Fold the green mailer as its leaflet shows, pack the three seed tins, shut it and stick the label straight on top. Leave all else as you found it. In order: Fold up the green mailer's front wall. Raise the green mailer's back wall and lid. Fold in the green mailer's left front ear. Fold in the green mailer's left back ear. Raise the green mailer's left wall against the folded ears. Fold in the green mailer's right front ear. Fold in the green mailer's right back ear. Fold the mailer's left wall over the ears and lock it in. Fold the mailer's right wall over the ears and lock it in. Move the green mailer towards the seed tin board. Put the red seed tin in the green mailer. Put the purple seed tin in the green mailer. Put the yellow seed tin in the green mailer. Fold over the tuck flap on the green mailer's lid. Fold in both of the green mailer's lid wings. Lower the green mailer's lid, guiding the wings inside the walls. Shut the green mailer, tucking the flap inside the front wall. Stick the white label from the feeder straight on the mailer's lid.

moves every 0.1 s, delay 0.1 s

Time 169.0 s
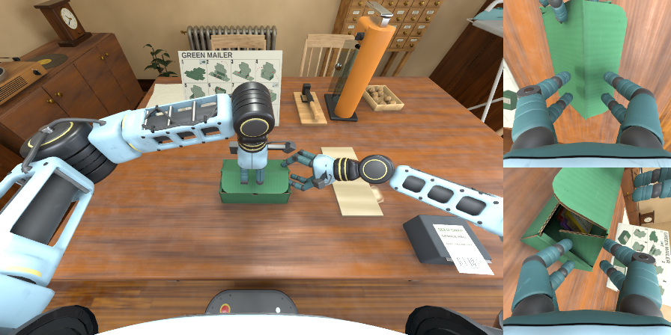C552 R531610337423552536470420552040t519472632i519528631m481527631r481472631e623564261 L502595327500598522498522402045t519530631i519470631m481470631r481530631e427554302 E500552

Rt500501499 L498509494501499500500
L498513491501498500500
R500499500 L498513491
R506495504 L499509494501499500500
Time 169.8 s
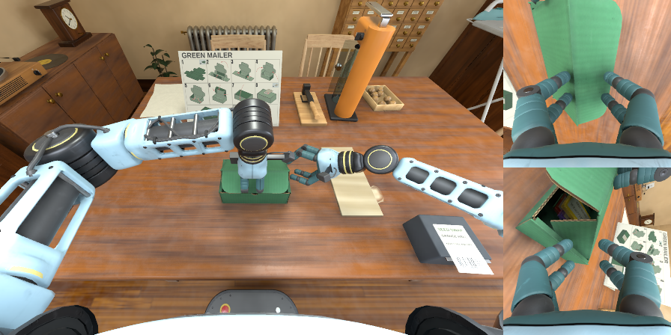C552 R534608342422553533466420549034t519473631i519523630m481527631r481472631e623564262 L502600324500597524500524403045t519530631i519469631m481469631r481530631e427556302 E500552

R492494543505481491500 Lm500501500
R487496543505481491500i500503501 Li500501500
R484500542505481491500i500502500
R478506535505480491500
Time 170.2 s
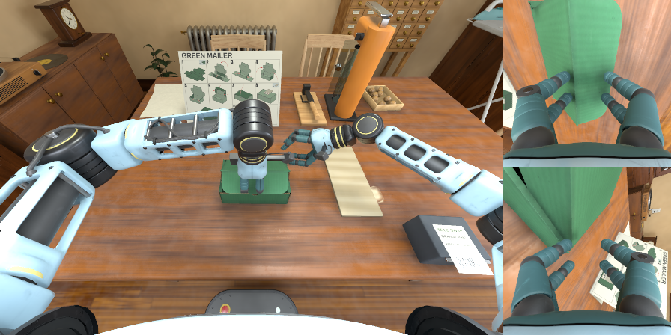C552 R532606356421559518449422535039t519472631i519527631m481527631r481472631e613568276 L502600324500597523500523403046t519530631i519469631m481469631r481530631e427557302 E500552

R472514527506480490500 Lm500502499
R467521516506481490500
R464525508506481490500
R464527503506481490500 Li500502500
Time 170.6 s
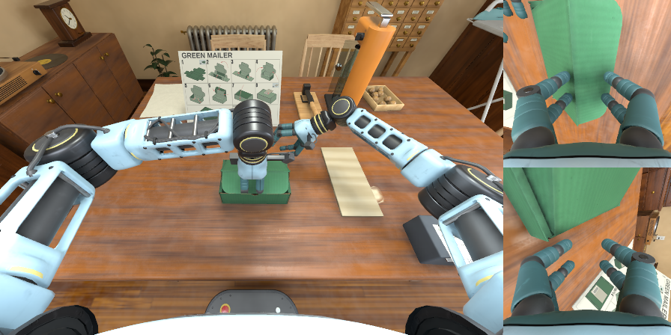C552 R523612364425567503435426516040t519472631i519528631m481527631r481472631e596570291 L502600324500597523500523403045t519530631i519469631m481469631r481530631e427556301 E500552

R466526500505481491500 Lm500502500
R469524497504486493500
R474520495503491495500 L499501500
R481515492 L500505504503500500500
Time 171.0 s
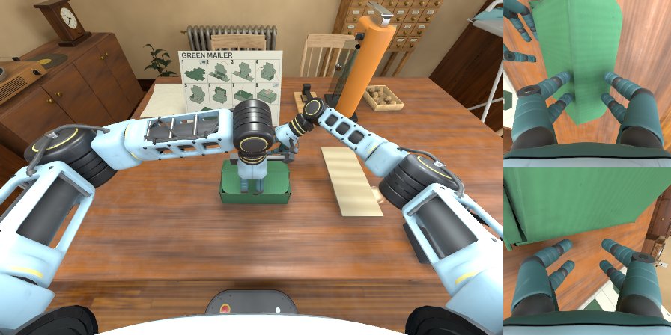C552 R512621364432573492427432498040t519472631i519528631m481527631r481472631e580570298 L502600324500597523500523403045t519530631i519469631m481469631r481530631e427556301 E500552

R487511491 L500509508506500500500
R493506492e501501500 L500511511508500500500i500501501m500501501
L500512513508500500500
L499512513507500500500
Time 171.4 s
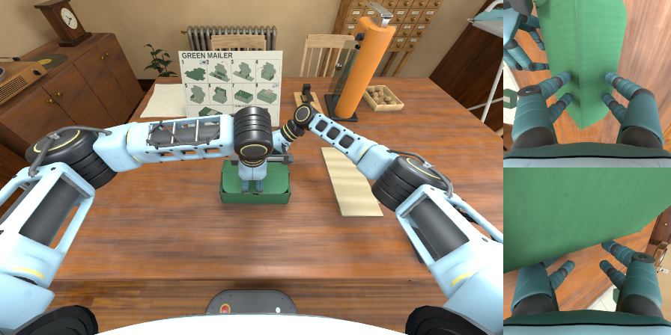C552 R507625362434575491426433495040t519472631i519528631m481527631r481472631e577572299 L502603327500596530500530404045t519531631i519470631m481470631r481531631e427557302 E500552

L499511513505500499500i500501500
L499507509
R499499499 Lr500499500
L500501501501500500500
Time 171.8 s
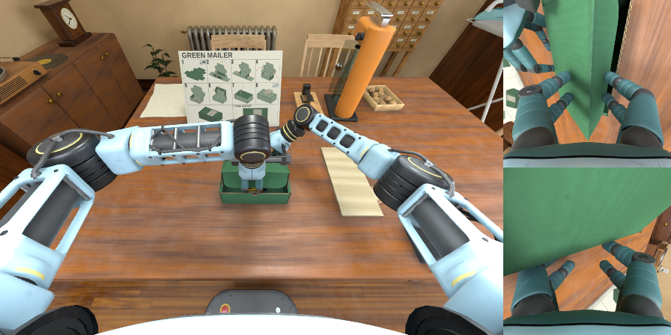C552 R507625362434575491426433495040t519472631i519528631m481527631r481472631e577571299 L502606331500594534500534406045t519531631i519470632m481470632r481531631e426558301 E500552

Li500499500m500499500
Lr500498500
L500501500501500500500m500499499
L500505497506500500500
L500510495511501500500e498502499
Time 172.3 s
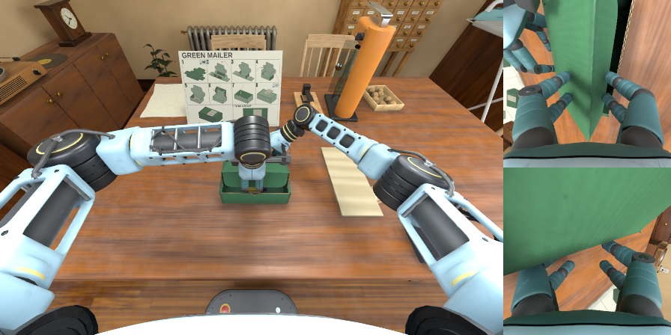C552 R507624362434574491426433495040t519472631i519528631m481527631r481472631e577571299 L502606331500594535500535406045t519531631i519470632m481470631r481531631e426559301 E500552

L500514493516501500500e498502499
L500515492516501500500i500500499r500498499
L500512492508500500500
L500508493498500500500
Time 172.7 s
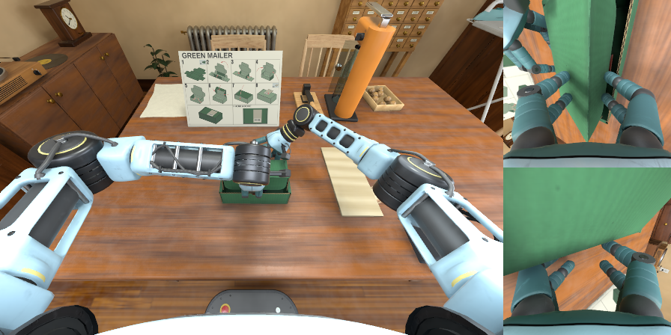C552 R507625362434574491426433495040t519472631i519528631m481527631r481472631e577571299 L502610330500586550500550414047t519531631i519468631m481469631r481530631e426559301 E500552

L500504494491500500500i500502500m500502501r500499500
L500503494488500500500t499499500i500504500
L500502494487500500500t500496500i500506500m500506500r500495500
L500503495486500500500t500495499i500511499m500511498r500491499
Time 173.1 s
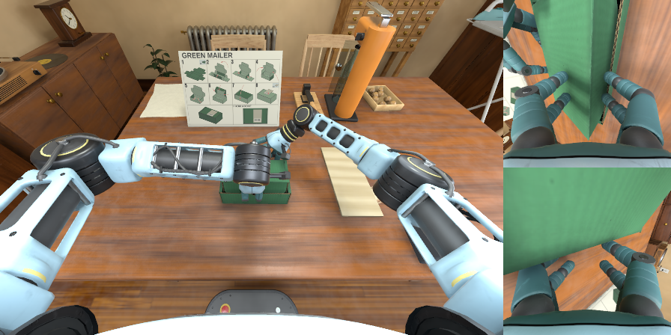C552 R507625362434574491426433495040t519472631i519528631m481527631r481472631e577571299 L502612328500591543500543409048t518530631i519466631m481466632r481530631e426560301 E500552

L500503496485500500500
L500503497483500500500i500509498m500509498
L500503497482500500500
L500504497482500500500t500496500i500507499m500506500r500494499
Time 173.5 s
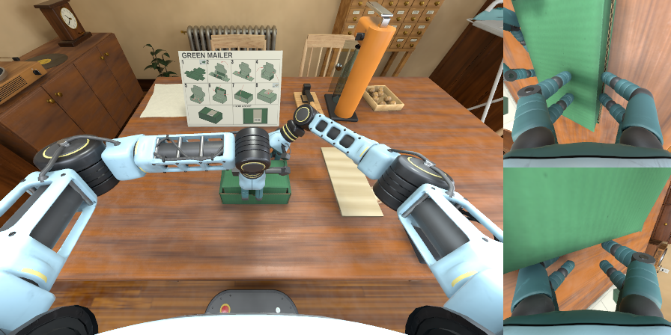C552 R507625362434574491426433495040t519472631i519528631m481527631r481472631e577571299 L502613326500597526500526403039t519526630i519471631m481472630r481526631e426561301 E500552

L500506497482500500500t500497500i500504500m500504500r500497500
L500507498483500500500t500506501i500497501m500496501r500507501
L500507498487500500500t500507501i500495501m500495501r500509501
L500506499i500495501m500494501r500507501
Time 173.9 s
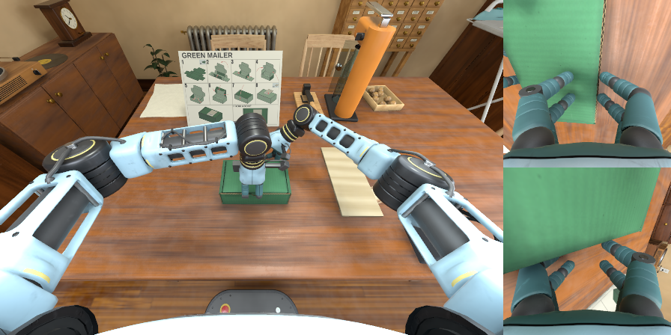C552 R507625362434575491426433495040t519472631i519528631m481527631r481472631e577571299 L502615325500600506500506400038t519527631i519473630m481473631r481526631e428563301 E500552

L499504499i500495501m500495501r500503500
hold
L499502500499500500500i500495501m500496501
Lm500496501
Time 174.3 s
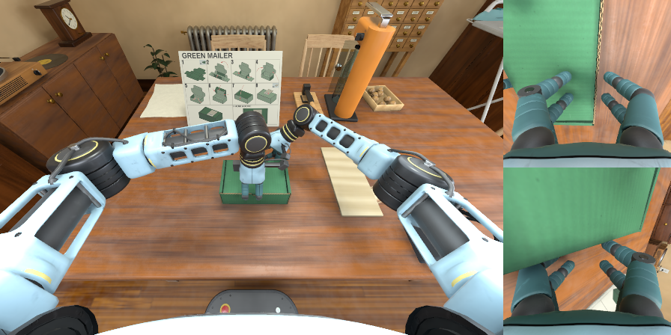C552 R507625362434574491426433495040t519472631i519528631m481527631r481472631e577571299 L502616325500600502500502400044t519531631i519470631m481470631r481531631e429564301 E500552

hold
hold
Lm500495501
R500500500 Li500495501
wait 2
Lm500495500
R500500500
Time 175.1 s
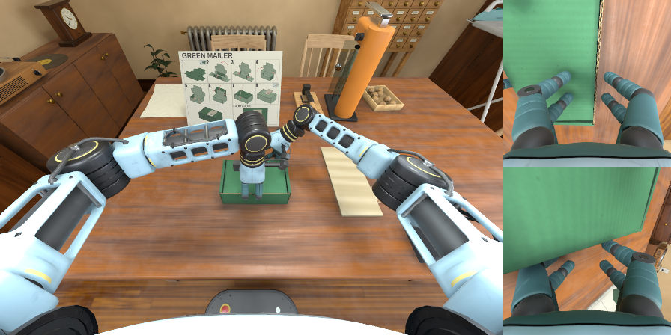C552 R507625362434574491426433495040t519472631i519528631m481527631r481472631e577571299 L502616325500600502500502400045t519531631i519470631m481470631r481531631e429564301 E500552

Li500495501
hold
R501498500t500505500i500495500m500494499r500506499 L499497500i500494501
R503494502 L497487500499500500500
R506490503m500494500r500505500 L490476502m500501501
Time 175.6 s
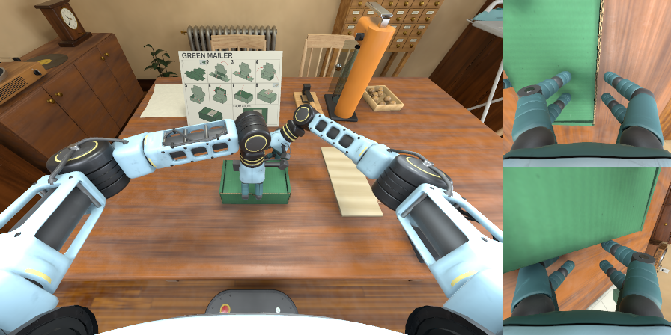C552 R507625363434574491426433495038t519473631i519527631m481527631r481473631e577571299 L502616325500600502500502400045t519531631i519470631m481466631r481531631e429564301 E500552

R508487504t500504500i500495500m500495500r500505500 L478468505i500501500m500503500e482483499
R510485503504498498500t500504500i500495500 L466467508t500495500i500505499m500505500r500495500
R511482504510496494500t500507498i500489497m500490497r500511497 L455471511m500505500
R512479504515493490500t500502500i500498500m500499500r500502500 L450476512t500495500i500506499m500505500r500495500
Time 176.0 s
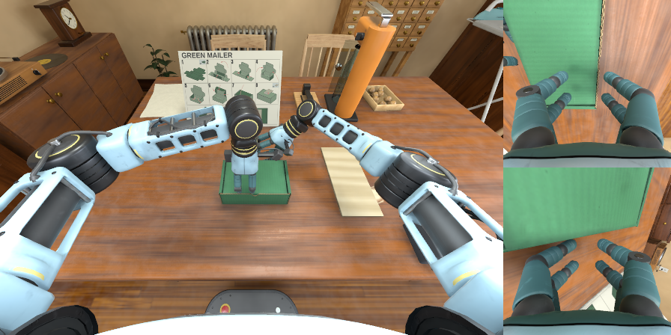C552 R510621364434575492425434494026t519479631i519521631m481520631r481479631e578570299 L496607327500600501500501400047t519530631i519467632m481468631r481530631e424559300 E500552

R513477504518492488500t500508497i500487495m500486495r500514495 L448481513t500495500i500505500m500505500r500495500
R514475503519491488500t500499501i500503501m500503501r500497501 L452485512t500495500i500505500m500506500r500495500
R514474502520491488500 L459488510t500495500i500505500m500506500r500495500
R515473501520491488500 L472492506t500495500i500505500m500506500r500495500
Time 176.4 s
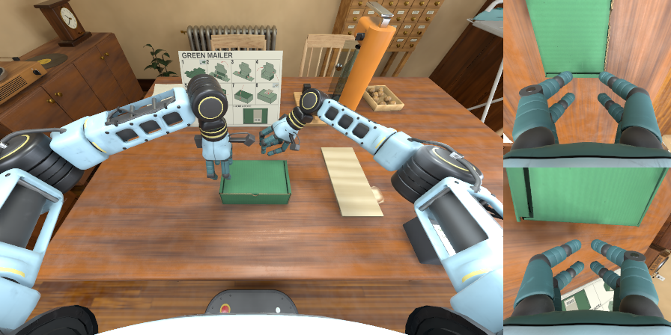C552 R515614366444583502419446476011t519485629i519512628m481512629r481488628e584564299 L479599331501600501500501400034t519523631i519473631m481474631r481524631e411556296 E500552

R516474499519491488500 L485496503t500495500i500505500m500506500r500495500
R518476498519491488500r500498501 Lt500495500i500505500m500506500r500495500
R521480497519490488500 L499499500t500495500i500505500m500506500r500495500
R524485497519490488500e523486489 Lt500495500i500505500m500506500r500495500
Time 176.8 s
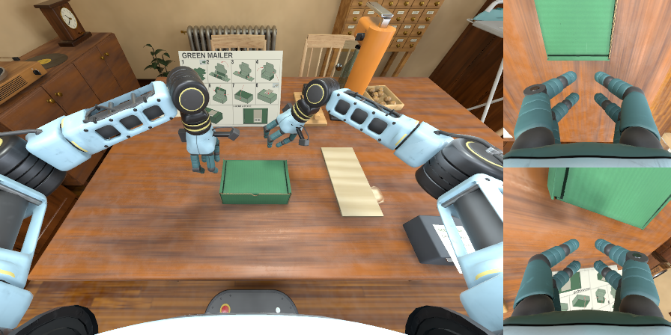C552 R520605367456588517417466457021t519481631i519519631m481518631r481482631e592559297 L472598333500600501500501400023t519517631i519478631m481481631r481518631e407555293 E500552

R526488497519491488500 Lt500495500i500505500m500506500r500495500
R528492496519491488500 Lt500494500i500505500m500506500r500495500
R529495496519491488500 Lt500494500i500505500m500506500r500495500
R529497496519491488500 Lt500494500i500505500m500506500r500495500
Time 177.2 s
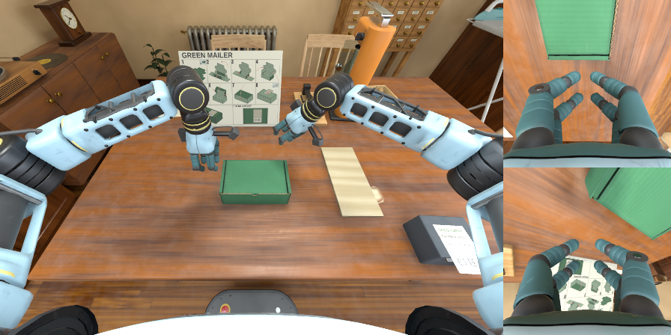C552 R529601367465588533419490442021t519481631i519519631m481518631r481481631e601555292 L471597333500600501500501400011t519511631i519484631m481487631r481513631e407555293 E500552

R529499496519491488500 Lt500495500i500505500m500506500r500495500
R529501496519491488500 Li500505500m500505500r500495500
R529501495519491488500 Li500505500r500495500
R529501495519491488500 Li500505500
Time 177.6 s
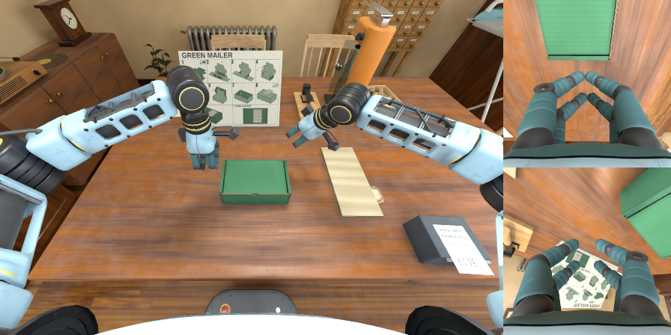C552 R539600366473582550426515434021t519481631i519519631m481518631r481481631e609554285 L471597333500600501500501400000t519504631i519489631m481493632r481508631e407555293 E500552

R529501494519491488500 Li500506499
R529501493519491488500 Lt500497498i500504498m500506497r500495497
R529501493520491488500 Li500503498r500495497
R529501492520491488500 Li500503498
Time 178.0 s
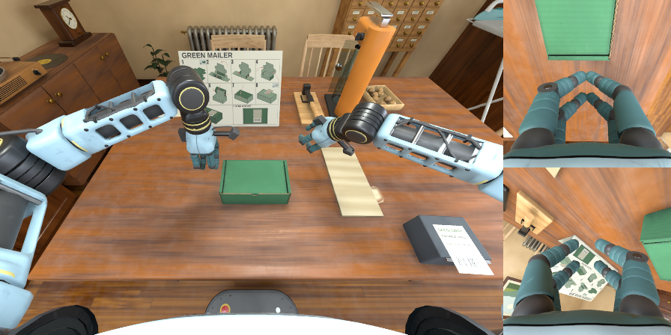C552 R550600365477573565437540433021t519481631i519519631m481518631r481481631e617555276 L471597333500600501500501400000t519505632i519492632m481493632r481506632e407555293 E500552

R529501493520491488500 Lt500496498i500505497m500507497r500493497
R529500492519491488500 Li500506498
R529500492519491488500 Lm500507497
R529500492519491488500 Lt500497499i500505498r500494497
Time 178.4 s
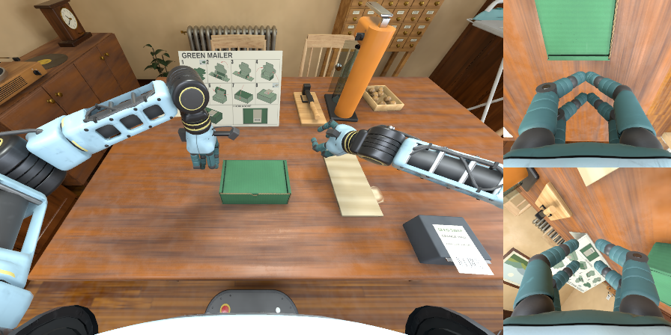C552 R560601363479559578452563440021t519481631i519519631m481518631r481481631e623555265 L471597333500600501500501400000t519504631i519492631m481494632r481506631e407555293 E500552

R529501491520491488500 Lm500506497
R529500491520491488500
R528500490520491488500
R528499491520491488500
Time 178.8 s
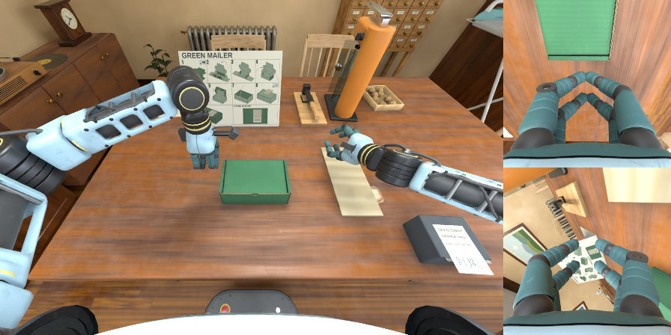C552 R570600361477542588468582452021t519481631i519519631m481518631r481481631e627555254 L471597333500600501500501400000t519504631i519492631m481494631r481506631e407555294 E500552

R528500491519491488500 Lr500495498
R529500491519491487500
R529500491519491487500 Lt500497499i500504498m500505498
R528500491520490488500
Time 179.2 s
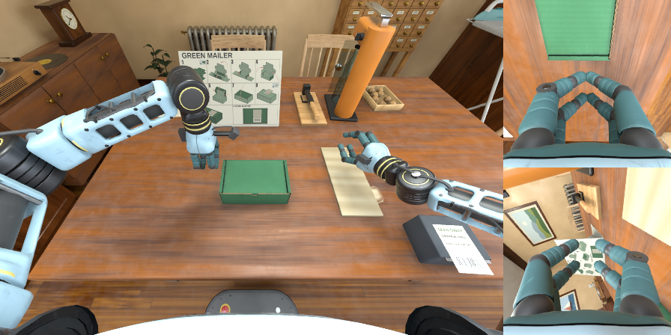C552 R580600359473525593484594470021t519481631i519519631m481518631r481481631e629554247 L471597333500600501500501400000t519504631i519492631m481494631r481506631e407555294 E500552

R527499491520490488500 Lt500498498
R527499486516493490500
R532497477510500494500
R539496467505507497500 Lt500498499r500496497
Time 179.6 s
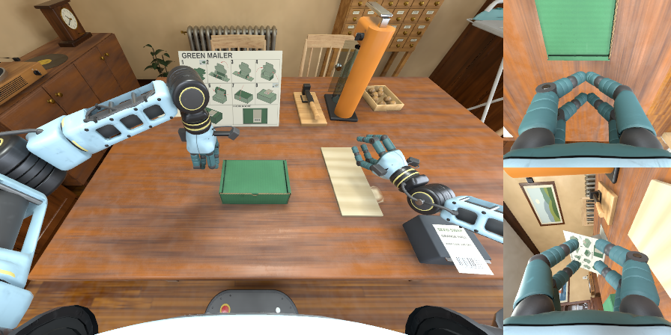C552 R590600356465508593500600491021t519481631i519519631m481518631r481481631e629553244 L471597333500600501500501400000t519504630i519492631m481494631r481506631e407555294 E500552

R545495459502511499500
R547494454501512500500e499473465 Lm500504497
R546495451500512500500 Lr500496498
R543495448500512500500
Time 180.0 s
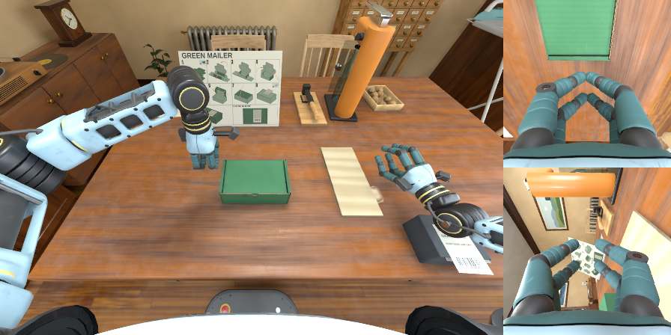C552 R605599343475505597502600495021t519481631i519519631m481518631r481481631e630544234 L471597333500600501500501400000t519505630i519492631m481494631r481507630e407555294 E500552

R540496445500513500500 L499500499m500504498
R538496442500513500500
R535497440501513500500
R532497439501512500500
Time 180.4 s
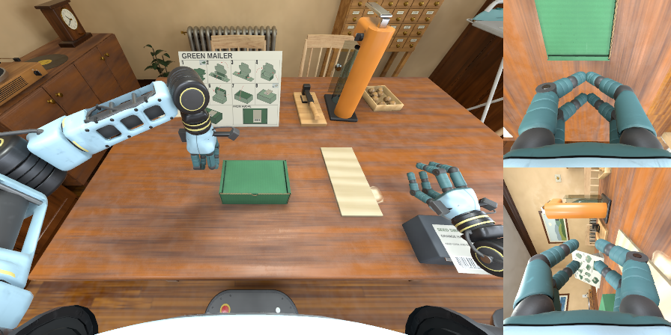C552 R620598325489506599501600494021t519481631i519519631m481518631r481481631e627535223 L471598333500600501500501400000t519505630i519492631m481494630r481507630e407556294 E500552

R531498438501512500500
R524498437499510500500
R512499436498506500500e484476481
R500500435496503500500
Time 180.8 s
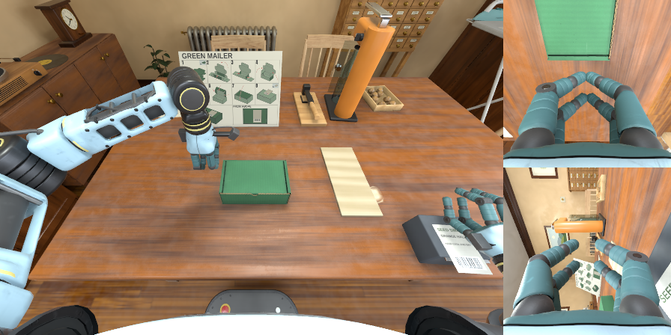C552 R632597305503506600500600494021t519481631i519519631m481518631r481481631e622526215 L471598334500600501500501400000t519505630i519492631m481494630r481507630e407556294 E500552

R494501434495501500500
R492501434495500500500
R493503434495500501500 Li500503498
R493510438495500501500
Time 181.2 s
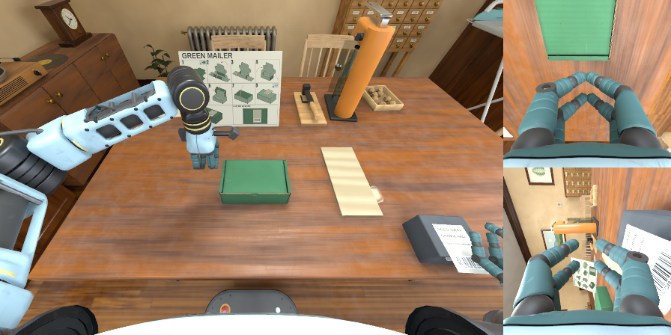C552 R632597282506511599500599489021t519481631i519519631m481518631r481481631e617517211 L471597334500600501500501400000t519505630i519492631m481494630r481507630e407555294 E500552

R494523446495500501500
R495533461495500500500e512522500 Li500503499m500503499
R497538479495500500500
R499531492496499500500
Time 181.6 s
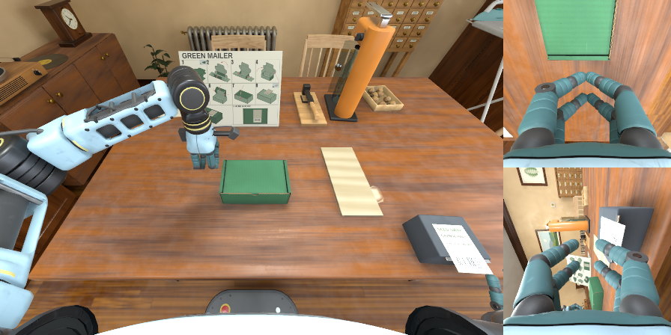C552 R630603263506517598499599483021t519481631i519519631m481518631r481481631e618518211 L471597334500600501500501400000t519505630i519492630m481494630r481507630e407555294 E500552

R499519498497499500500
hold
hold
hold
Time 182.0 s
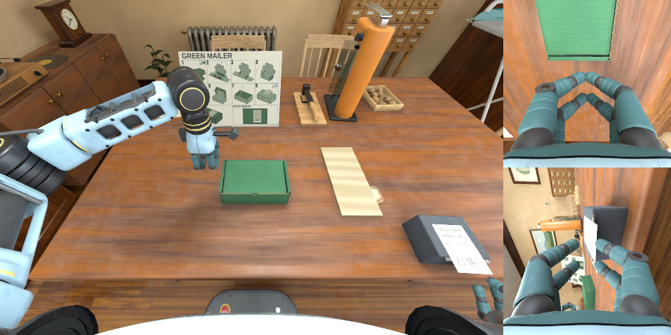C552 R630612261505520598499598480021t519481631i519519631m481518631r481481631e621525212 L471598334500600501500501400000t519505630i519491630m481494631r481507630e407556294 E500552

hold
hold
R500508508
R501516516e510516512
R502517523e511516515
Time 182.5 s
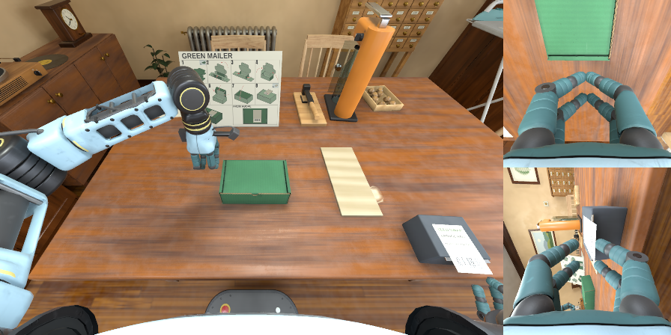C552 R630613262505521598499598479021t519481631i519519631m481518631r481481631e621525212 L471598334500600501500501400000t519505630i519491630m481494631r481507630e407556294 E500552

R501512524500499500500e508510513 L499500499499500500500
R500505518e504505508 L499499499
hold
R499499501
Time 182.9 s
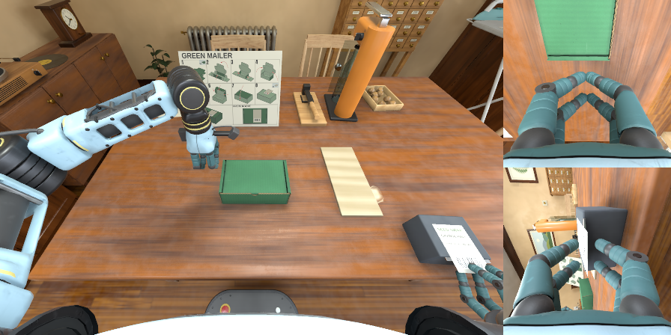C552 R630617270504521598499598479021t519481631i519519631m481518631r481481631e624530217 L471597334500600500500500400000t519505630i519491630m481494631r481507630e407555294 E500552

Rt500504501i500496501m500496501r500505500
hold
Rt500505500i500496500m500496500r500505500
Rt500506500i500495500m500494500r500505500
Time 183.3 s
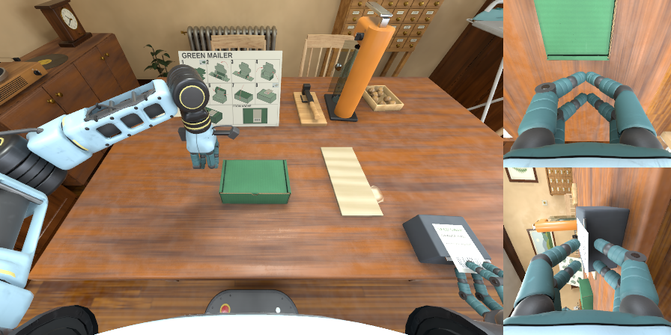C552 R631617270504521598499598479017t519484632i519517631m481516631r481484631e624529217 L471597334500600500500500400000t519505630i519491630m481494631r481507630e407555294 E500552

Rt500506500i500494500m500494500r500505500 L499500499
Rt500506500r500505500
Rt500506500i500495500m500494500r500505500
Rt500505500i500494500m500494500r500505500 Li500504498
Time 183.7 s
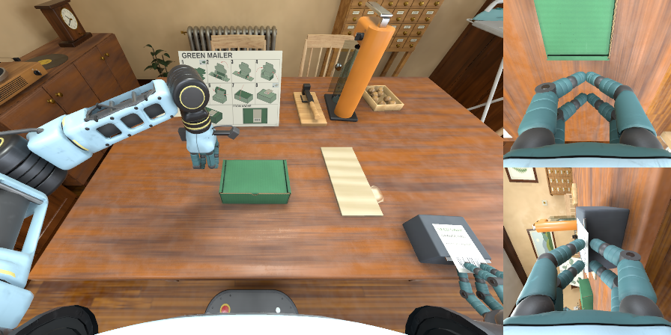C552 R631617270504521598499598479004t519491632i519511631m481510631r481489631e624529217 L471597334500600500500500400000t519505630i519491630m481494631r481507630e407555294 E500552

Rt500501500i500494500r500505500
Rt500505498i500495498m500495498r500505498
Rt500511494i500488493m500487493r500514493 Li500504499
Rt500517491i500480488m500479487r500521487
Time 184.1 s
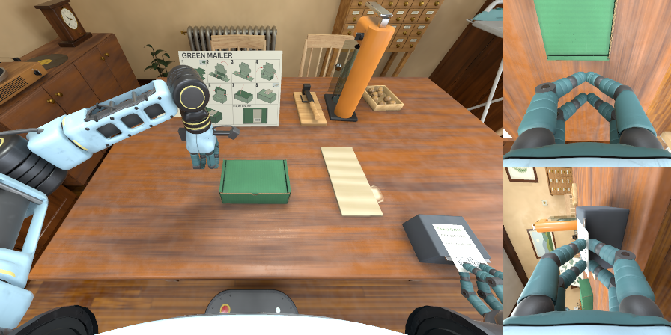C552 R631617270504521598499598479000t519492632i519507632m481507632r481492632e624529217 L471597334500600500500500400000t519505630i519492630m481494631r481507630e407555294 E500552

Rt500517490i500479487m500478486r500522486
Rt500516491r500521487
R500499498
R500495498t500515492
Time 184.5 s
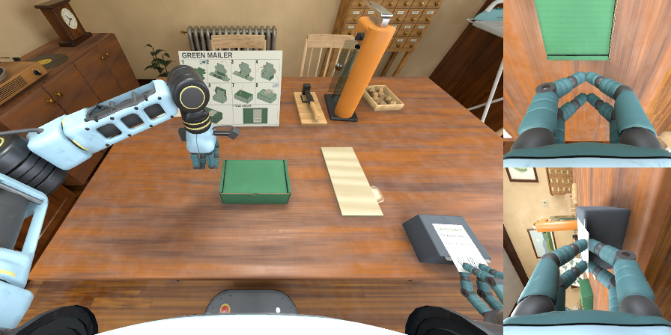C552 R631617271504520598499598480000t519495631i519506630m481505631r481494630e624529217 L471597333500600500500500400000t519505630i519492630m481494631r481507630e407555294 E500552

R500490497
R500483497
R500476497
R499466501501500500500
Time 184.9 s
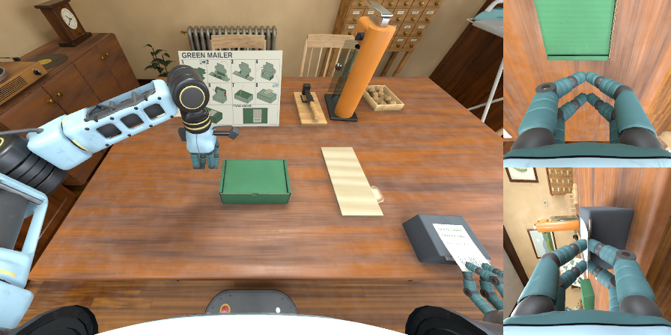C552 R631614270504521598499598479000t519495631i519505630m481505630r481494630e623527216 L471597333500600500500500400000t519505630i519492630m481494631r481507630e407555294 E500552

R499459509502500500500
R499460524504500499500
R500468539505500499500
R500479551506500499500
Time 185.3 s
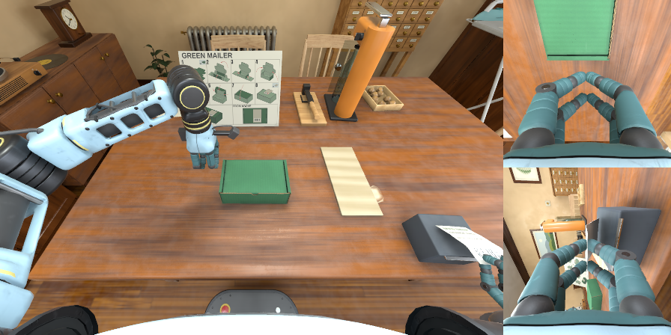C552 R631602274505519598499598481000t519495631i519505630m481505630r481494630e617516214 L471597334500600500500500400000t519505630i519492630m481494631r481507630e407555294 E500552

R501488556507500500500e507512499
R500493558507500500500
R498496558506500500500
R488498557504500500500 Li500503498
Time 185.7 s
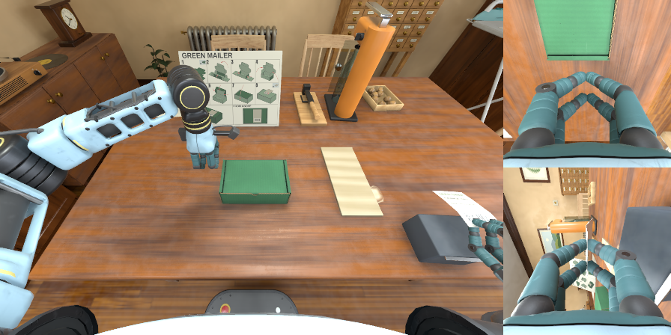C552 R631597292504512599500599488000t519495631i519505630m481505630r481494630e618518213 L471597334500600500500500400000t519505630i519492630m481494631r481507630e407555294 E500552

R476499557
R465500556 Lt500498499
R460500554 Li500503499r500497499
R455501552
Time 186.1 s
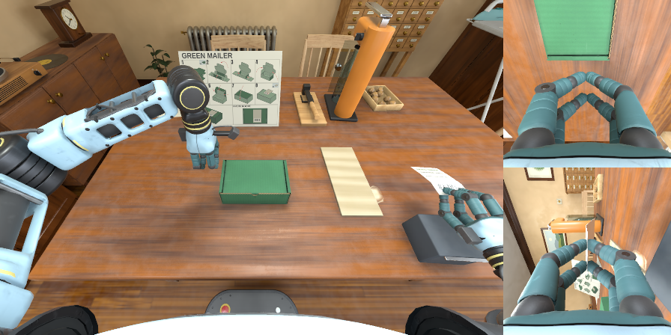C552 R625596312504509600500600491000t519495631i519505630m481505630r481494630e623526217 L471597334500600500500500400000t519505630i519491630m481494631r481507630e407555294 E500552

R452501549
R447502545
R444502540 Lm500504498
R440502534
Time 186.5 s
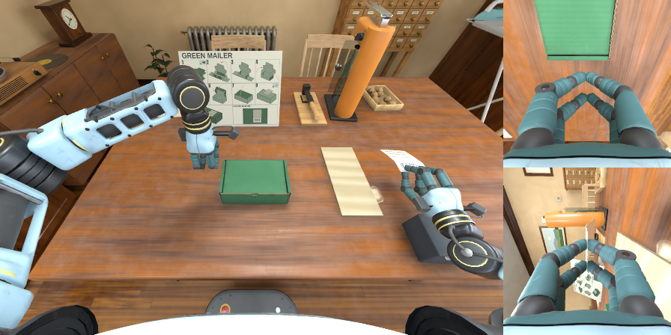C552 R609597329504509600500600491000t519495631i519505630m481505630r481494630e628536226 L471597333500600500500500400000t519504630i519491630m481494631r481507630e407555294 E500552

R437502529
R434502523
R433502517498499500500 L501500500
R432502511497499500500 L510500506
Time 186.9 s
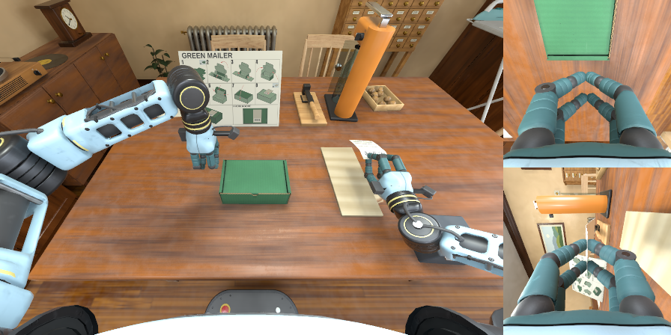C552 R589598340505509600500600491000t519495631i519505630m481505630r481494630e630550239 L471597333500600500500500400000t519504630i519491630m481494630r481507630e407555294 E500552

R432502507497499500500e486539546 L521501513
R431503502497499500500e481538548 L534501522
R432503497497498500500 L541502527i500504499
R432504491497498500500 L541502527
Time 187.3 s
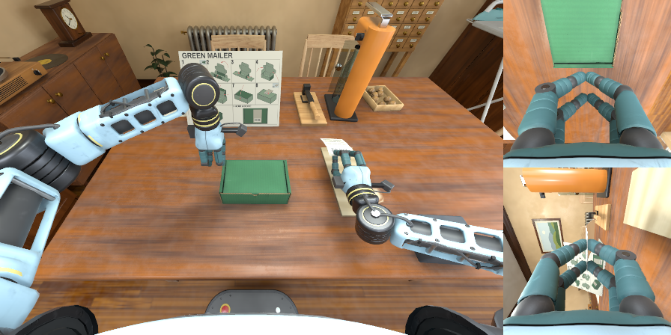C552 R566599343504512599500599488000t519495631i519505630m481505630r481494630e626563255 L477598337500600499500499400000t519504630i519491630m481494630r481507630e414555297 E500552

R433504486496498500500 L535501522
R434504481 L522500513
R434504478497498500500 L510499506
R434504477497499500500e450536534
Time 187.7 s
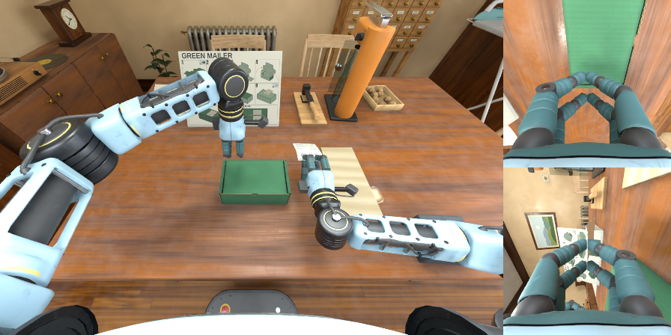C552 R542601339502516599500599484000t519495631i519505630m481505630r481494630e614577268 L489599345500600499500499400000t519505630i519492631m481494630r481507630e428554302 E500552

R434505478496499500500
R436505480496499500500
R438505482
R446504485497498500500
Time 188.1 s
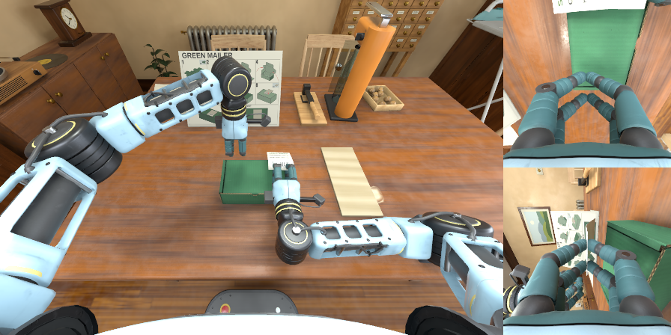C552 R521602332502520598500598480000t519495631i519505630m481505630r481494630e596589279 L490598346500600500500500400000t519505630i519492631m481494630r481507630e429554302 E500552

R456503488497498500500
R473502493
R487501496
hold
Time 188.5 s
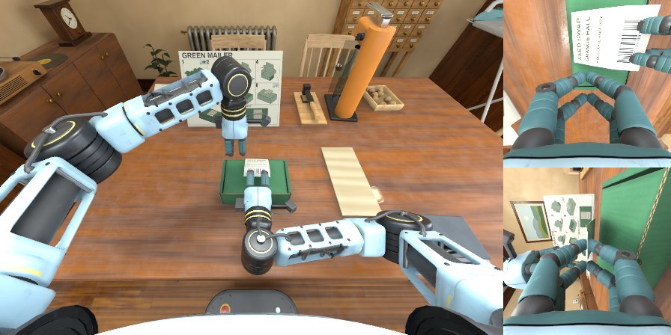C552 R505604327500524597501597476000t519495631i519505630m481505630r481494630e580595282 L491598346500600500500500400000t519505630i519492631m481494630r481507630e429554302 E500552

hold
Lm500503498
hold
hold
